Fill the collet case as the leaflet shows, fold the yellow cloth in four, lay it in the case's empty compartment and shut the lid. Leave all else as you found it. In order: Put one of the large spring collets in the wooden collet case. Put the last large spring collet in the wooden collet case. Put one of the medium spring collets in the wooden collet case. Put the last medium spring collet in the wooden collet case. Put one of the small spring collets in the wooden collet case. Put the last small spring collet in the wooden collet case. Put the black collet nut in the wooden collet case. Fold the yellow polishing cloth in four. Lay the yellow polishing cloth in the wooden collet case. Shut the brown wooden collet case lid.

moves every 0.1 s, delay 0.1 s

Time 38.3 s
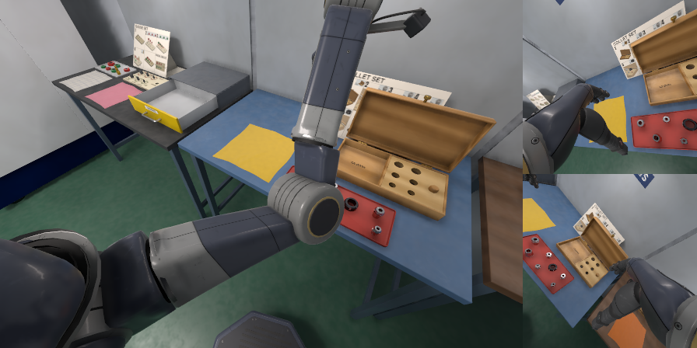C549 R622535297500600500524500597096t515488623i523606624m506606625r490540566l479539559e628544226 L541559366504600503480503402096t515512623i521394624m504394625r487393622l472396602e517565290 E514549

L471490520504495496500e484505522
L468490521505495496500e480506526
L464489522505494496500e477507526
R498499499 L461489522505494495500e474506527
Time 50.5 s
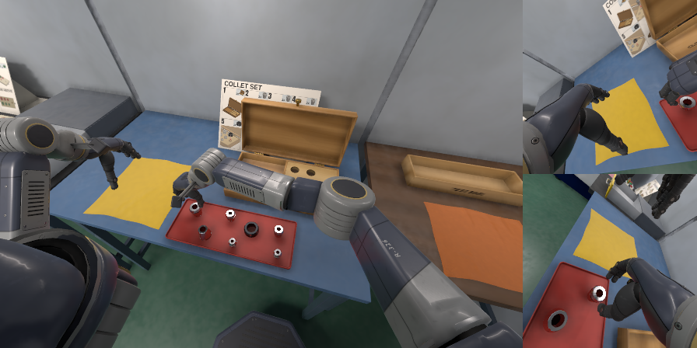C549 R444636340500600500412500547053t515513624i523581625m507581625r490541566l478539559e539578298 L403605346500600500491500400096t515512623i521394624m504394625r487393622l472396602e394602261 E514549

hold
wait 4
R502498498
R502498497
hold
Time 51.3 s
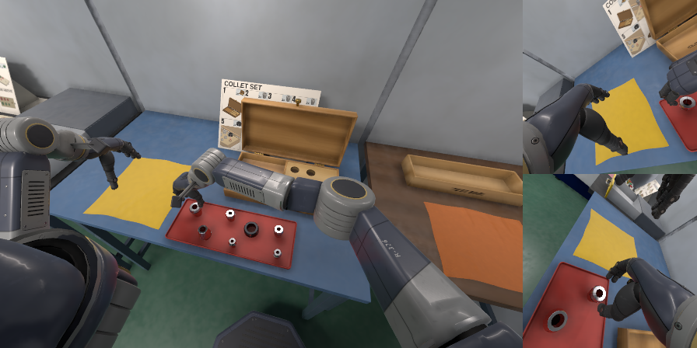C549 R444636340500600500412500547053t515513624i523581625m507581625r490541566l478539559e539578298 L402605346500600500491500400096t515512623i521394624m504394625r487393622l472396602e394602261 E514549

hold
hold
R500505499e497499499
R500513500
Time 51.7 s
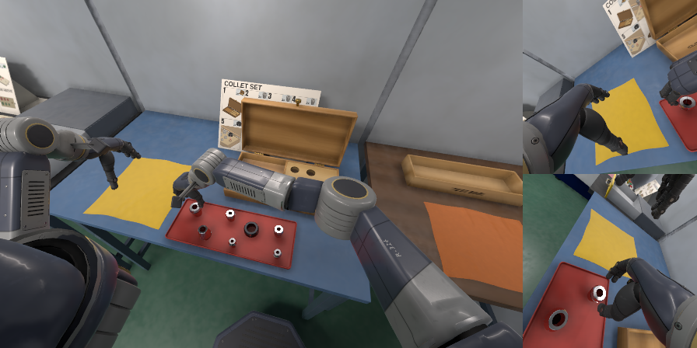C549 R444636340500600500412500547053t515513624i523581625m507581625r490541566l478539559e539578298 L402605346500600500491500400096t515512623i521394624m504394625r487393622l472396602e394602261 E514549

R500519500500501500500
R501522499
R501519499
R501515499
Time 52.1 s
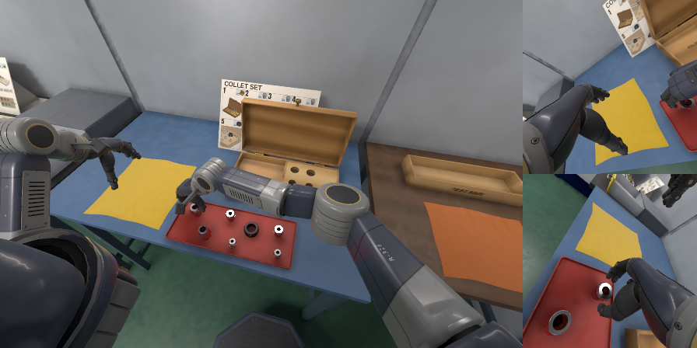C549 R444645340500600500412500548053t515513624i523581625m507581625r490541566l478539559e538581296 L403605346500600500491500400096t515512623i521394624m504394625r487393622l472396602e394602261 E514549

R501508499
hold
hold
Rt500505500i500496500m500496500
Ri500495500m500495500
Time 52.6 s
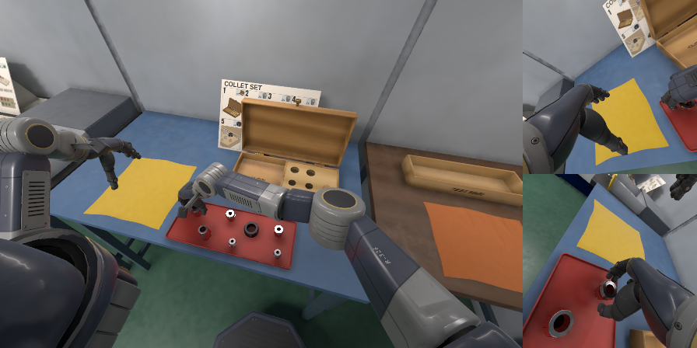C549 R444648341500600500412500548053t515513624i523581625m507581625r490541566l478539559e537583295 L403605346500600500491500400096t515512623i521394624m504394625r487393622l472396602e394602261 E514549

Rt500505500i500495500m500495500
Rt500504500i500495500m500495500
Ri500495500m500495500
Rt500503500i500495500m500495500
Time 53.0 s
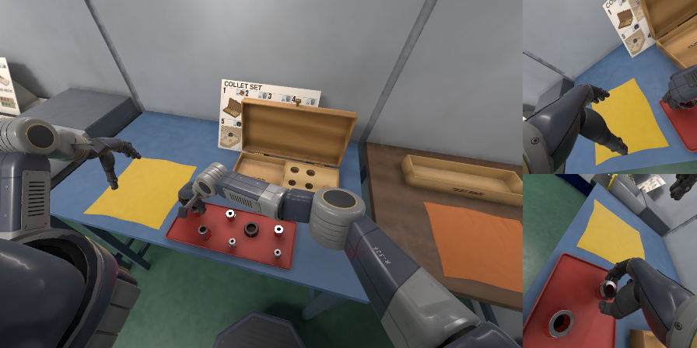C549 R444648341500600500412500548040t515519624i523574625m506574625r490541566l478539559e537583295 L403605346500600500491500400096t515512623i521394624m504394625r487393622l472396602e394602261 E514549

Rt500503500i501500500m500499500
Rt500504500i500501500m500501500
Rt501509499i499495499m500495499r500500499l500500499
Rt502519495i499488497m499488496r500500497l501500497
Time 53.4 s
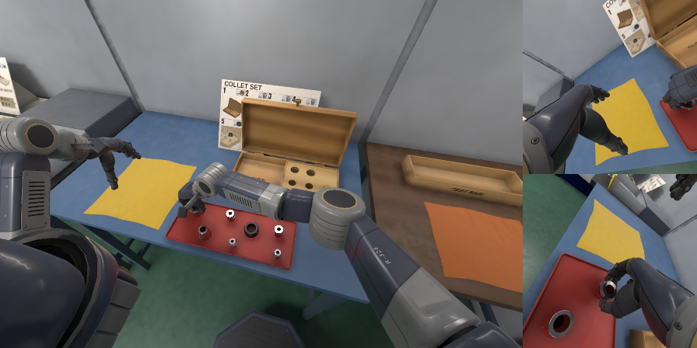C549 R444648341500600500412500548037t515521624i524574625m507573626r490541566l478539559e537583295 L403605346500600500491500400096t515512623i521394624m504394625r487393622l472396602e394602261 E514549

R501497498t503527491i499484496m499483494
R501488498r500500497l501501497
R501475499t502528492i498485497r500500497
R502461500l500500498e506480508
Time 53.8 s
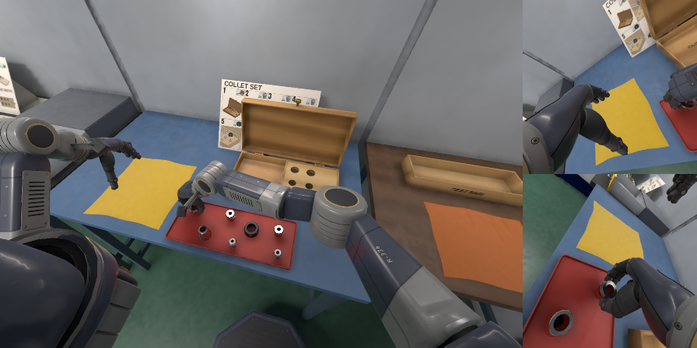C549 R444645340500600500412500548033t516523624i524571625m506570625r490540562l479540556e537583295 L403605346500600500491500400096t515512623i521394624m504394625r487393622l472396602e394602261 E514549

R506452502500501500500t502528491r500500497l500500498e509476509
R520459508500505500500e518481509
R535473515500509500500r500501497l500501498e529489507
R544487520500511500500e533494505
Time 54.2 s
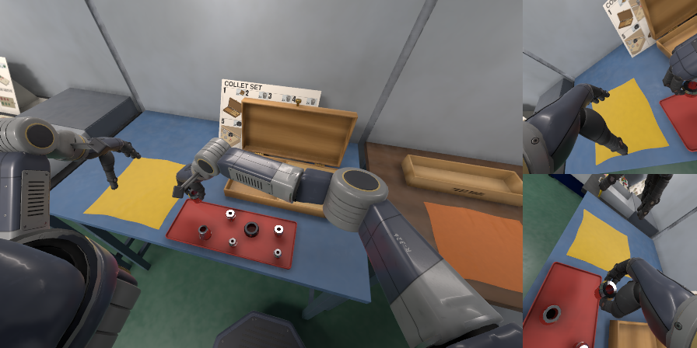C549 R450628344500600501415500553033t515523624i524571625m506570625r490540559l479540553e543574299 L403605346500600500491500400096t515512623i521394624m504394625r487393622l472396602e394602261 E514549

R547494523500512500500e533497502
R548498523499512500500r499501499l500501499e531500500
R548499522499512500500e529500499
R548499522500512500500e528499498
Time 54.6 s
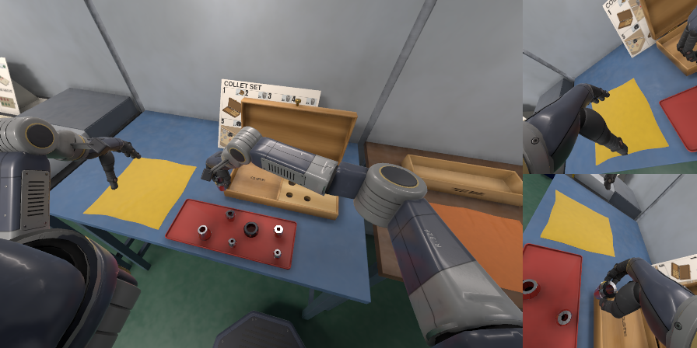C549 R470626354500600500426500567033t515523624i524571625m506570625r490542557l478541552e558573300 L402605346500600500491500400096t515512623i521394624m504394625r487393622l472396602e394602261 E514549

R548499522500512500500t501528491r500501499l500500499e527500496
R548499523500512500500e523500496
R548499523500512500500e521498496
R548498522500513500500
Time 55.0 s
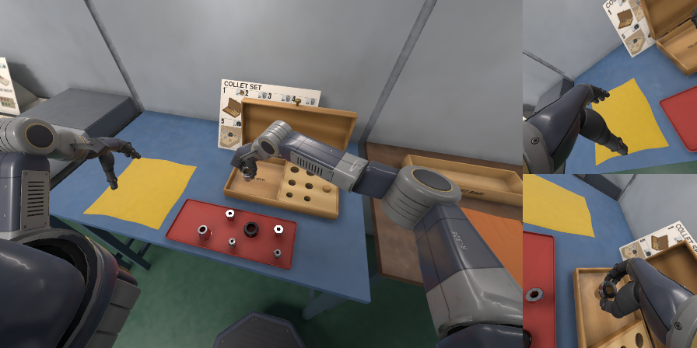C549 R491626365499600500440500580032t514523624i524571625m506570625r490543556l478542551e571573299 L402605346500600500491500400096t515512623i521394624m504394625r487393622l472396602e394602261 E514549

R548498522500513500500
R548499522500512499500
R548499523501512499500
R547499523501512500500e511498496
